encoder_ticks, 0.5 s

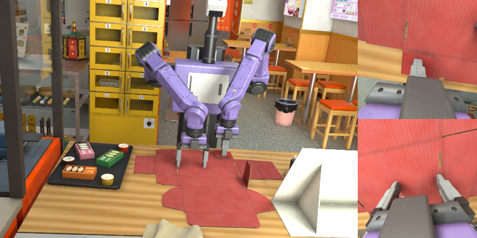R joints 123 12 39 89 -31 -65 65, 526 -86 15, 0 0 -100, 3 -100 0, 94. L joints 147 -6 29 115 -9 -41 56, 409 62 21, 0 0 -100, 3 -100 0, 0. Torso joints 624. Base. Camera 1853 -228 650, -95 6 -32, 3 100 8
3449,2179,2494,3064,1695,1314,2784,94,3720,1982,2379,3352,1945,1582,2687,0,624,0,0,2048

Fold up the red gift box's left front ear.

3433,2176,2490,3056,1691,1322,2780,94,3709,2056,2334,3273,1959,1476,2634,0,623,0,0,2048
